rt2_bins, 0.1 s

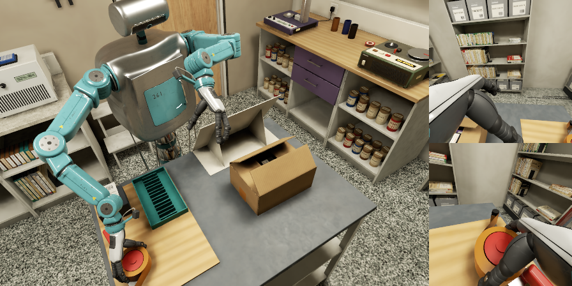R 526 -506 45, 36 26 -90, 43 -90 -8, 96, tips 16 -11 123, 21 110 120, 4 109 124. L 563 -153 434, 9 -58 -81, -99 -17 1, 96, tips 16 12 123, 21 -104 125, 4 -106 126. Base. Camera 1044 -535 972, -55 47 -69, 70 71 -7

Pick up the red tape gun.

0 128 128 128 128 128 128 24 128 128 128 128 128 128 128 128 128 128 128 128 128 128 128 0 128 128 128 128 128 128 128 128 128 128 128 128
